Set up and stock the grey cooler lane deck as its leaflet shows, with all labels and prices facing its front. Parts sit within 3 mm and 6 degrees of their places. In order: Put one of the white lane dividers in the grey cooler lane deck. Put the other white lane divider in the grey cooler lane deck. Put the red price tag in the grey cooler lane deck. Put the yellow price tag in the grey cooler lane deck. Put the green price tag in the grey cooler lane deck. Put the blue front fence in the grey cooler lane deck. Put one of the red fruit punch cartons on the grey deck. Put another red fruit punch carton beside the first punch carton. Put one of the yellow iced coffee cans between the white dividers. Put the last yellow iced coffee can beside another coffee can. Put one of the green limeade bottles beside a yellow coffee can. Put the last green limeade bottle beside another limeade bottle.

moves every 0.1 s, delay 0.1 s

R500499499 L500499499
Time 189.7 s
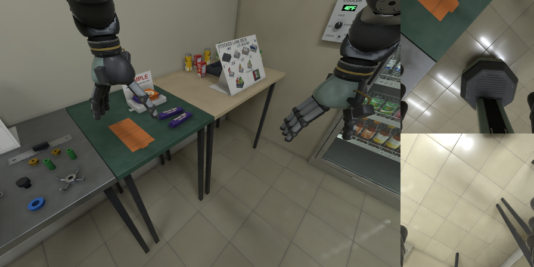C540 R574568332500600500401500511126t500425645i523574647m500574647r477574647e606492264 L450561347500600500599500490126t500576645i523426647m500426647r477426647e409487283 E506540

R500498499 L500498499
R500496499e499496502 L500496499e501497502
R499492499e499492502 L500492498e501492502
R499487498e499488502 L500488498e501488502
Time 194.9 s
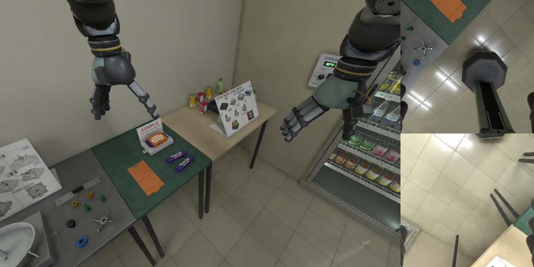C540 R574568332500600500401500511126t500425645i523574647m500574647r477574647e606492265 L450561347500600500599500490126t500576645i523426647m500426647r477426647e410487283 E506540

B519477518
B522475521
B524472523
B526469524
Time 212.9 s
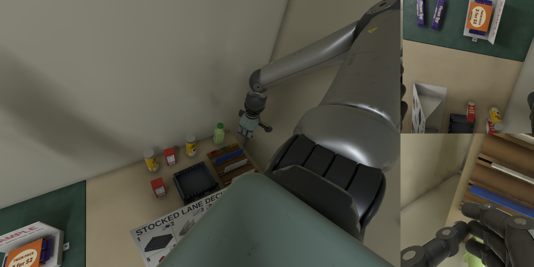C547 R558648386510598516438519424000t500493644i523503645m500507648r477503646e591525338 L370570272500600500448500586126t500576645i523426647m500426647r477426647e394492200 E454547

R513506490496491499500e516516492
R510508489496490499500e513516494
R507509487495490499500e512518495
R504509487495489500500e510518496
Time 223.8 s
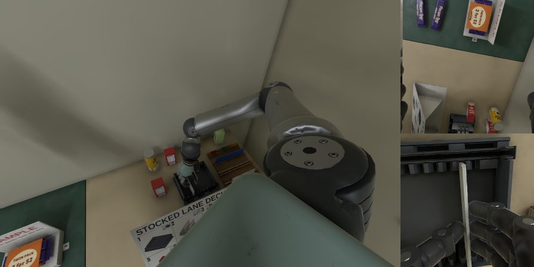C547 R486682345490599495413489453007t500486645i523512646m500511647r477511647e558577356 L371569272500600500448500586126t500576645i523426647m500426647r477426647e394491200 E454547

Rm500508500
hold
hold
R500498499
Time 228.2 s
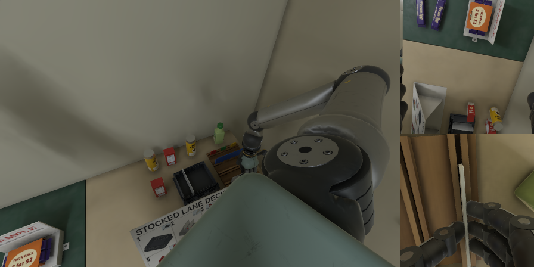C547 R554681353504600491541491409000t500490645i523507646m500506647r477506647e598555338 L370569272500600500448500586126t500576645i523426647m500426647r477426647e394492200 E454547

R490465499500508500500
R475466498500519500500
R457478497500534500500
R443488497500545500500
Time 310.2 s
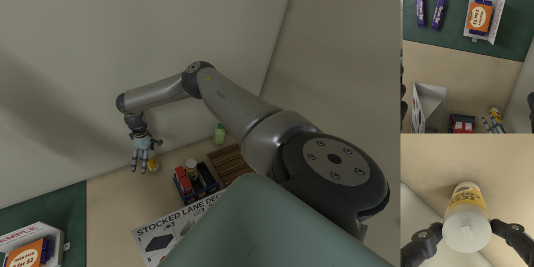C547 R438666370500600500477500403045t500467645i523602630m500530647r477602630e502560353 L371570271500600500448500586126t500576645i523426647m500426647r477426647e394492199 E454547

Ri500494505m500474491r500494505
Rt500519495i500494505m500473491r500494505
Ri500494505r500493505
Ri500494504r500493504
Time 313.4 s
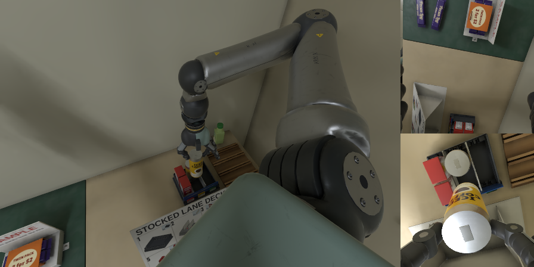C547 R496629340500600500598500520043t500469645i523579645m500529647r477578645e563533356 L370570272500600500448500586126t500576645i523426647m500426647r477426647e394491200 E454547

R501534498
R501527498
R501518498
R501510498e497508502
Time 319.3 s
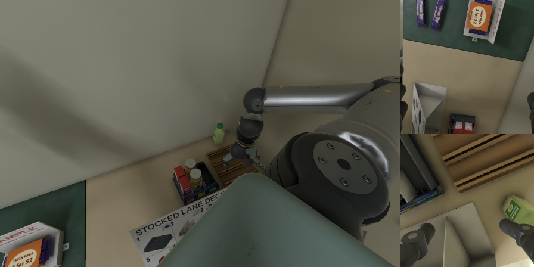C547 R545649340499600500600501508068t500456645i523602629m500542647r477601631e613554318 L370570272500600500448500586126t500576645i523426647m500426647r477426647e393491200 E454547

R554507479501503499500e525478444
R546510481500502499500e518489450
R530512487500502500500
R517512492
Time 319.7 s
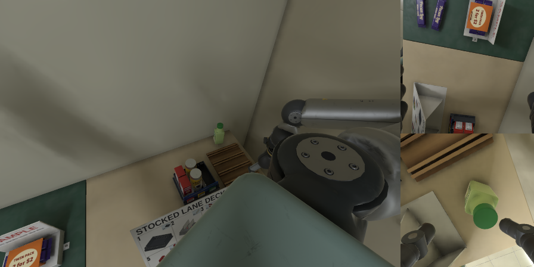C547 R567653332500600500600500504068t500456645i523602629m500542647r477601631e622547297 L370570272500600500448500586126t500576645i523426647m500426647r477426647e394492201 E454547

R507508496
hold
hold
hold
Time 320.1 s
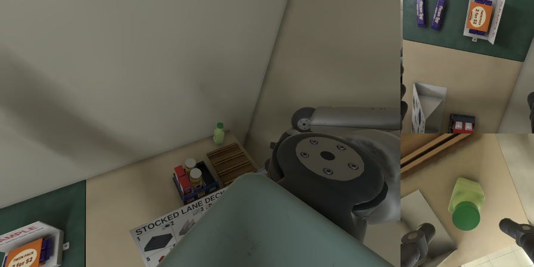C547 R569656331500600500600500503068t500456645i523602629m500542647r477601631e622547295 L370569272500600500448500586126t500576645i523426647m500426647r477426647e394491201 E454547

R500500498500504500500t500502500m500498500r500502498
R500502499500508500500t500505500m500495500
R499507499500508501500
R499511499500507501500t500505500m500495500
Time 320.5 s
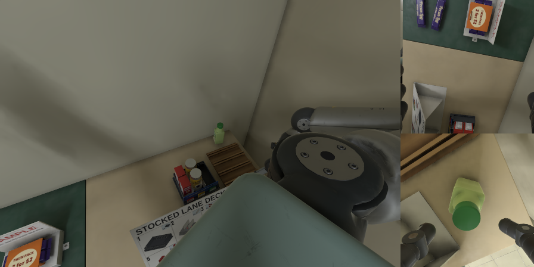C547 R569657331500600500600500496064t500458645i523602629m500540647r477600631e622548296 L370569272500600500448500586126t500576645i523426647m500426647r477426647e394491201 E454547

R500512499t500505500m500495500
R500511499t500505500m500495500e499506506
R501506498t500505500m500495500e500505502
Rt500505500m500495500
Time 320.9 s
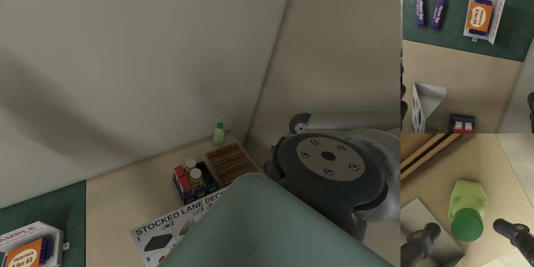C547 R569662331499600499600501491054t500463645i523602629m500535647r477600631e622550298 L370570272500600500448500586126t500576645i523426647m500426647r477426647e394491200 E454547

R500499498t500505500m500495500
Rt500505500m500494500
Rt500505500m500494500
Rt500505500m500494500
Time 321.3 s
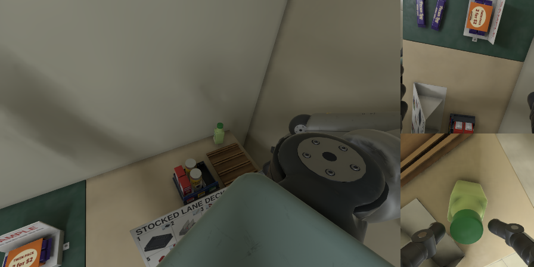C547 R569663331499600500600501491042t500468645i523602629m500528647r477600631e622550298 L370570272500600500448500586126t500576645i523426647m500426647r477426647e394492201 E454547

Rt500505500m500494500
Rt500505500m500494500
Rt500505500m500494500
Rt500505500m500500499
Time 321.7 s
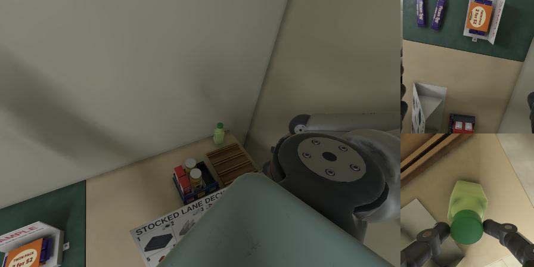C547 R569663331499600500600501491031t500474645i523602629m500523647r477600631e622550297 L370570272500600500448500586126t500576645i523426647m500426647r477426647e394492200 E454547

Rt500504499i500499501m500493498r500502498
Rt500509497i500497503m500484494r500499500
Rt500514495i500494505m500475491r500496503
Rt500514495i500494505m500475490r500494505
R500497498t500515495i500494505r500495504
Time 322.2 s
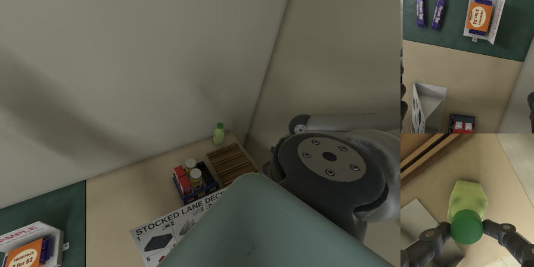C547 R569663331499600500600501491028t500475645i523599632m500521647r477595636e622550297 L370570272500600500448500586126t500576645i523426647m500426647r477426647e394492200 E454547

R500489498i500494505r500497502
R498480499i500493505r500497502
R491468503500503500500i500493504e500494499
R482460507500506500500i500493504r500497502e495489513
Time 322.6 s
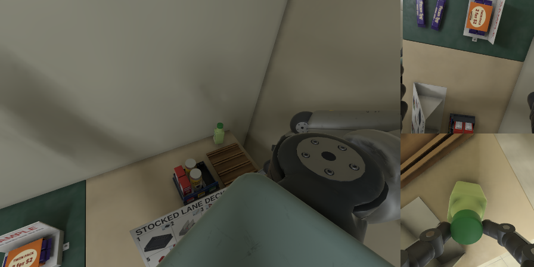C547 R569659331499600500600501491028t500476645i523593637m500521647r477590639e622548296 L370570272500600500448500586126t500576645i523426647m500426647r477426647e393492200 E454547

R466467515500511500500i500493504r500497502e486489540
R450481521500515500500i500493504e475496564
R441489526500518500500i500493504e465505573
R440491526500519500500e459512568
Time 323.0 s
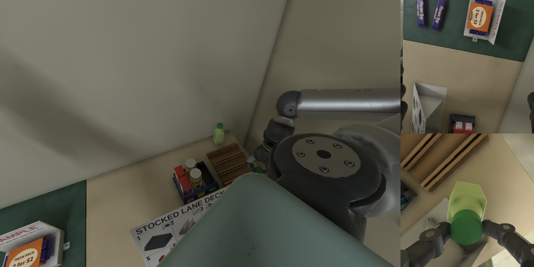C547 R555646338499600500597501476028t500476645i523584642m500521647r477588641e616545312 L370570272500600501448500586126t500576645i523426647m500426647r477426647e393492201 E454547

R441491524500519500500
R444491522500518500500
R455492517500515500500
R465494513500512500500
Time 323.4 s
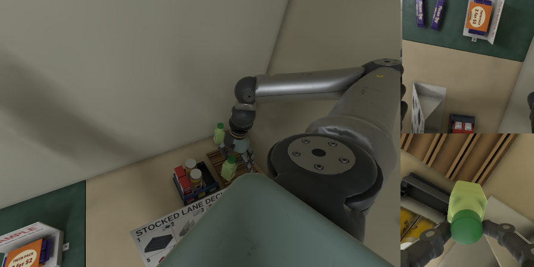C547 R527642350500600500585500447028t500476645i523580645m500521647r477587641e595553341 L370570272500600500448500586126t500576645i523426647m500426647r477426647e394491199 E454547

R470495512501510500500e470505523 Le500501502
R470496513501509500500e470499522
R466496516501511500500e464497523
R466500514501511500500e464498521
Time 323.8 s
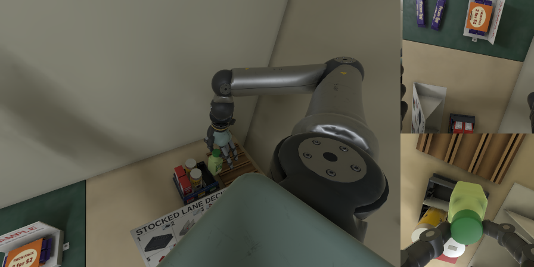C547 R513640356500600500575500434028t500476645i523579645m500521647r477587641e581554351 L371569272500600500448500586126t500576645i523426647m500426647r477426647e394491200 E454547

R473504510500508500500e471497516
R483505506500505500500e480499509
R493503502501503500500e489498506
R498501499e494497503
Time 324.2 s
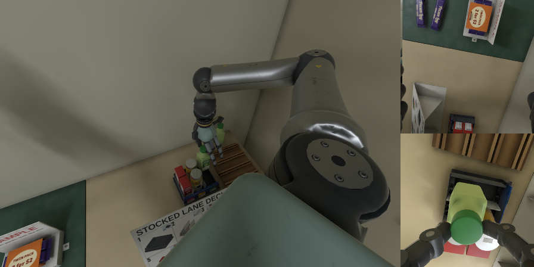C547 R503643361501600500567499426028t500476645i523579645m500521647r477587641e573553355 L371570272500600500448500586126t500576645i523426647m500426647r477426647e395491199 E454547

R499499499
hold
R499499499
hold
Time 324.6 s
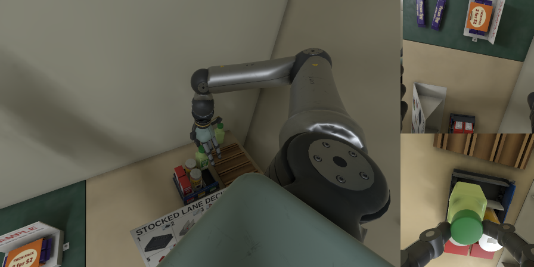C547 R502643361500600500567500426028t500476645i523579645m500521647r477587641e571553355 L371570272500600500448500586126t500576645i523426647m500426647r477426647e394491200 E454547

R500498499500501500500
hold
R501498498
hold
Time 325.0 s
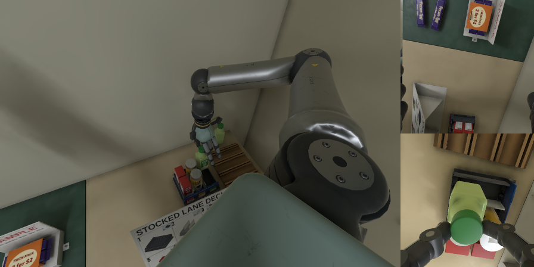C547 R503643361500600500567500425028t500476645i523579645m500521647r477587641e572553355 L371570272500600500448500586126t500576645i523426647m500426647r477426647e394491199 E454547

hold
hold
R501500497
R502503496
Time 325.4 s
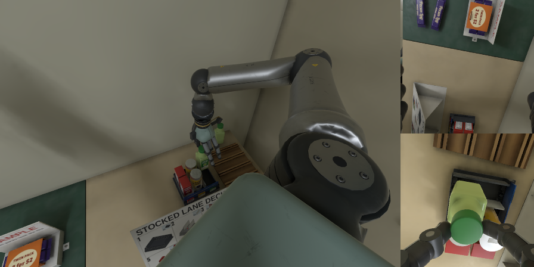C547 R502644361500600500567500425028t500476645i523579645m500521647r477587641e572553355 L371570272500600500448500586126t500576645i523426647m500426647r477426647e394491200 E454547

R502505497500500499500
R500506498
R498507498
R497508497
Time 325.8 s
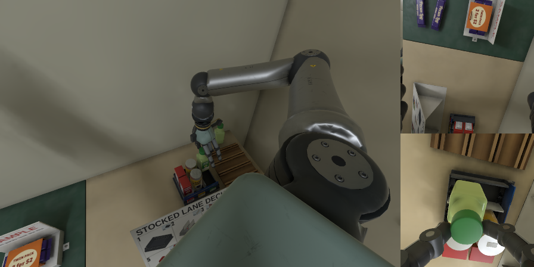C547 R503647361501600500567499425028t500476645i523579645m500521647r477587641e571554356 L371570272500600500448500586126t500576645i523426647m500426647r477426647e394491200 E454547

R499508497501500500500
R500509498
R500511499
R501513499
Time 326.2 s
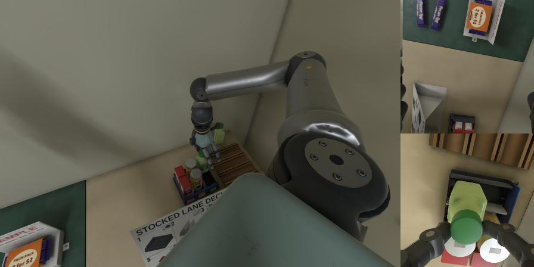C547 R502651360501600500567500425028t500476645i523579645m500521647r477587641e569556356 L371570272500600500448500586126t500576645i523426647m500426647r477426647e394491199 E454547

R500514499
R500513499
R500511499
R500507499
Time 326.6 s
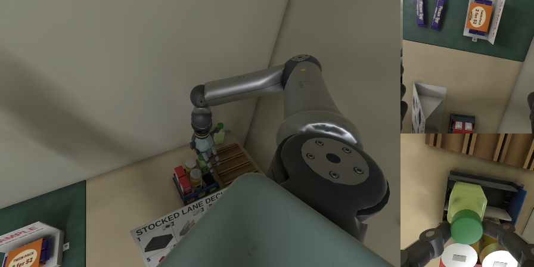C547 R502658360501600500567499425028t500476645i523579645m500521647r477587641e568558356 L371570272500600500448500586126t500576645i523426647m500426647r477426647e394491199 E454547

R500503498
hold
hold
hold
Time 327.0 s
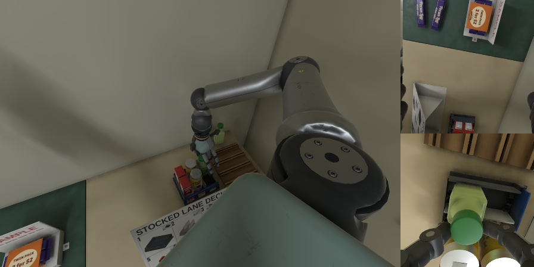C547 R502660361501600501567500425028t500476645i523579645m500521647r477587641e568558357 L371570272500600500448500586126t500576645i523426647m500426647r477426647e394491200 E454547

Rt500511496m500482494
Rt500504499m500494499
Rt500499500m500500501
Rm500501500
Rt500499500
Rt500499500m500501499
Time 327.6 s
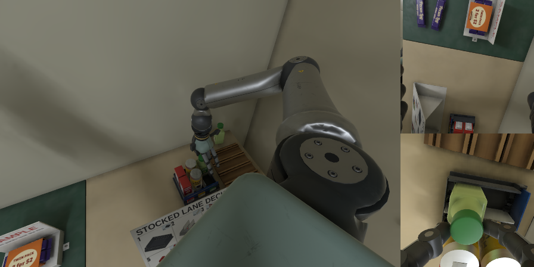C547 R502660361501600501567500425031t500474645i523579645m500523647r477587641e568558357 L371570272500600500448500586126t500576645i523426647m500426647r477426647e394491200 E454547

Rt500497500m500502499
Rt500493500i500508496m500508500r500505497
Rt500490500i500514492m500510500r500508494
Ri500517489m500509500r500508494
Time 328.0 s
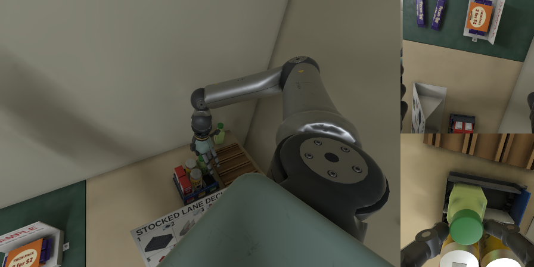C547 R502660361501600500567500425040t500470645i523583643m500528647r477589640e568558356 L371570272500600500448500586126t500576645i523426647m500426647r477426647e394491200 E454547

Ri500514490r500508494
Rr500509493
R500498499t500499500i500506495
R500490499
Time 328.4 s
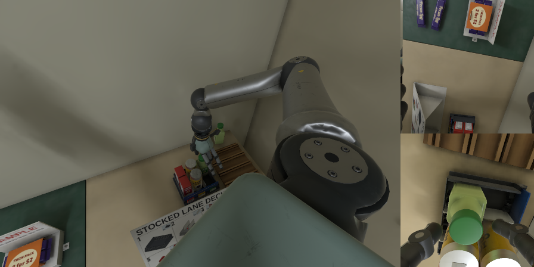C547 R502660361501600500567500425053t500464645i523600632m500534647r477601631e568558357 L371570272500600500448500586126t500576645i523426647m500426647r477426647e394491200 E454547

R501479500500501500500i500503497r500502498
R505469508499507501500
R510465520499514502500
R518479537498525504500i500503497r500502498
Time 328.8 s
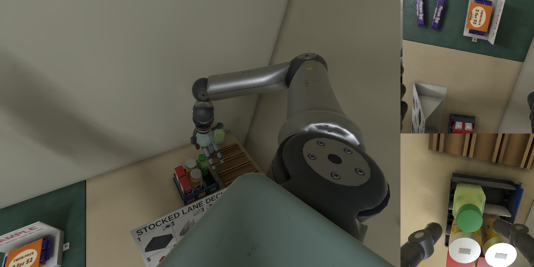C547 R504650364500600500561500421053t500464645i523600631m500535647r477601631e571556356 L371570272500600500448500586126t500576645i523426647m500426647r477426647e394491200 E454547

R525496552497535505500
R528505558498540506500
R528506558500540506500
R528506556501539506500
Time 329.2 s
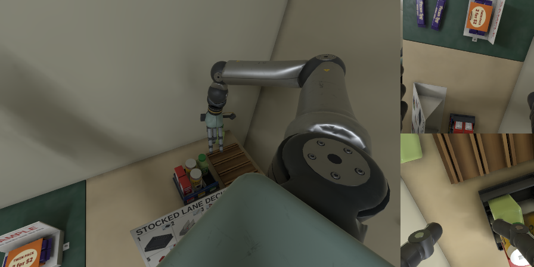C547 R515648390490599499504499400053t500464645i523600631m500535647r477601631e580555351 L371570272500600500448500586126t500576645i523426647m500426647r477426647e394491199 E454547

R527507553502538506500e503498499
R524508548503535506500e498501502
R520510541503529505500e495504503
R515514527502521502500
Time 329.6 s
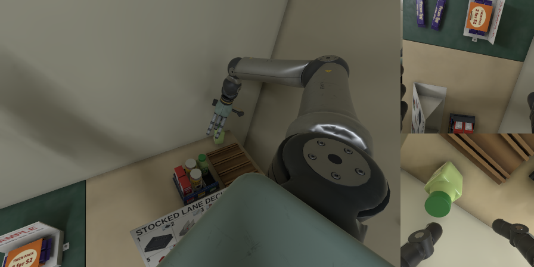C547 R526653412483598508453499412053t500464645i523600631m500535647r477601631e580556351 L370570272500600500448500586126t500576645i523426647m500426647r477426647e394491199 E454547

R507512515502511501500
R502507505502505501500
hold
hold
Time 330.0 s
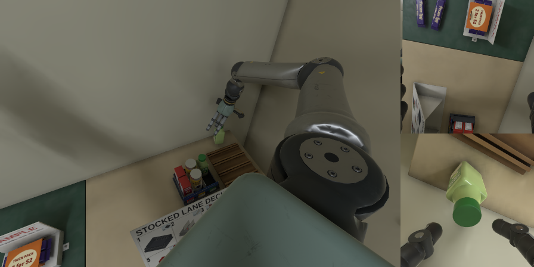C547 R528657416483598511443499418053t500464645i523600631m500535647r477601631e580557351 L371570272500600500448500586126t500576645i523426647m500426647r477426647e394491199 E454547

hold
hold
hold
R499499499
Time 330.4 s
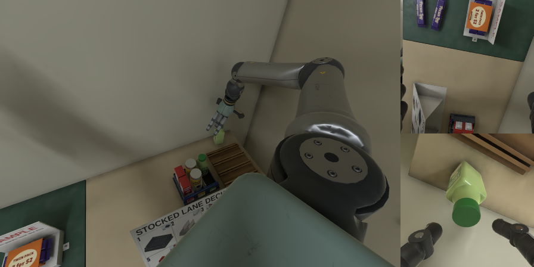C547 R528656416483598512444500417053t500464645i523600631m500535647r477601631e580557351 L370570272500600500448500586126t500576645i523426647m500426647r477426647e394491199 E454547

hold
hold
hold
R500505498t500503500i500502498m500497500r500502498
R500511498500501499500t500505500m500495500
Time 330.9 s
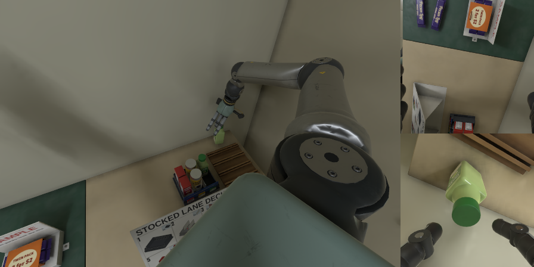C547 R528657416483598512444500417053t500464645i523600631m500535647r477601631e579557351 L371570272500600500448500586126t500576645i523426647m500426647r477426647e394491199 E454547

R500513499500502499500
R501512498t500505500m500495500
R500507498t500505500m500495500
Rt500505500m500495500
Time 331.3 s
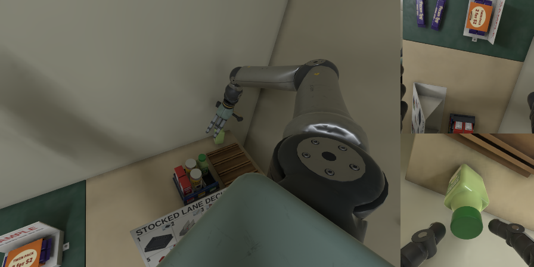C547 R528663416484598512442500418043t500469645i523600632m500529647r477600632e577559352 L371570272500600500448500586126t500576645i523426647m500426647r477426647e394491199 E454547

R500498498500500500500t500505500m500495500
Rt500505500m500495500
Rt500505500m500495500
Rt500501500m500495500
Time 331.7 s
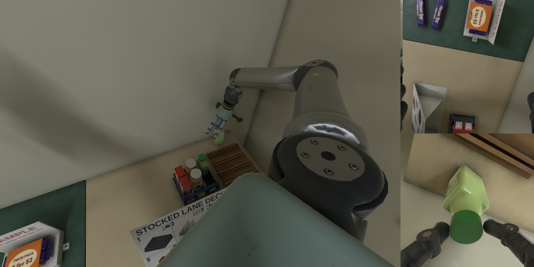C547 R528663416484598511442500418032t500474645i523600632m500524647r477600632e577559352 L371570272500600500448500586126t500576645i523426647m500426647r477426647e394491199 E454547

Rt500501500m500498500
Rt500507498i500502498m500490497r500501499
Rt500513496i500498501m500482493r500498501
Rt500516494i500495504m500478491r500495504
R501498497i500494504r500494505
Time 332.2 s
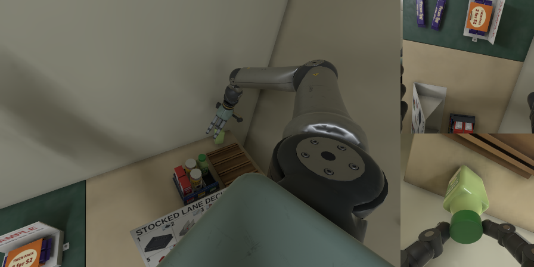C547 R528663416484598511442500418028t500475645i523595636m500521646r477595635e577559352 L371570272500600500448500586126t500576645i523426647m500426647r477426647e394491199 E454547

R501493491500495500500t500516495i500496503m500478492r500495503
R502487483500489500500i500498502r500497502
R503479471500481500500m500478491r500498502
R504471461500473500500i500500499m500477491r500495503
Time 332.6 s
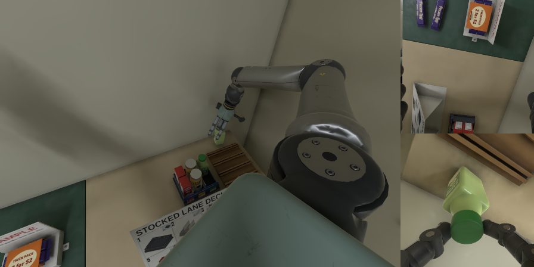C547 R529658409482598509456500410028t500476645i523589640m500522646r477591639e583557348 L371570271500600500448500586126t500576645i523426647m500426647r477426647e394491199 E454547

R503465454500467501500i500499500r500496502
R501463450499465501500i500497502r500499500
R498462448499463500500i500493504
R495462448499461500500
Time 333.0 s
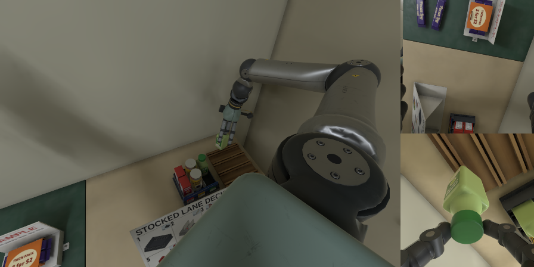C547 R529643388480598499508501400028t500476645i523587641m500522646r477583644e595554340 L370569272500600500448500586126t500576645i523426647m500426647r477426647e393491200 E454547

R491462450499462500500i500497502
R488464453499464500500i500498501
R490475468499475500500
R494486483499487500500i500499500
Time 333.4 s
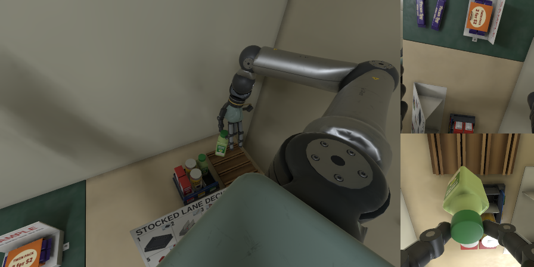C547 R526630371482598490552501415028t500476645i523582644m500522646r477583644e598553338 L370570272500600500448500586126t500576645i523426647m500426647r477426647e394491200 E454547

R495492491499493500500e494494505 Le500500503
R495493493499494500500i500499500e495492504
R495494490499493500500i500497501e495494504
R494492490500494500500e496498503
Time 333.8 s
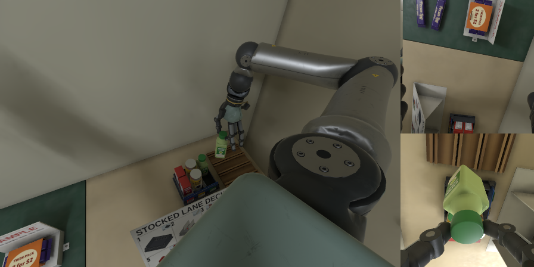C547 R523628366484598487563500422028t500476645i523580644m500522646r477583644e597551339 L370570272500600500448500586126t500576645i523426647m500426647r477426647e393492199 E454547

R495492491500494500500e496500503
R495492491500494500500e497499503
R496493491500494500500e496497503
R496493492500494500500e495496503
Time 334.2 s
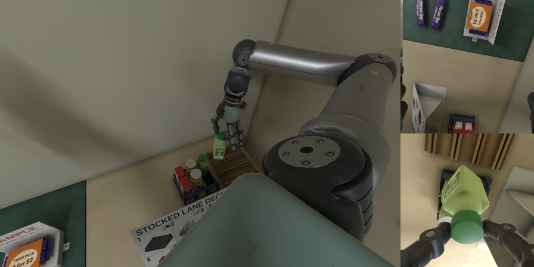C547 R522625364485598486569500427028t500476645i523579645m500522646r477583644e596550340 L370570272500600500448500586126t500576645i523426647m500426647r477426647e394492200 E454547

R496492492500494500500e496496504
R495492491500494500500e495490503
R494492489500493500500e494491504
R492492487500490500500e492492506
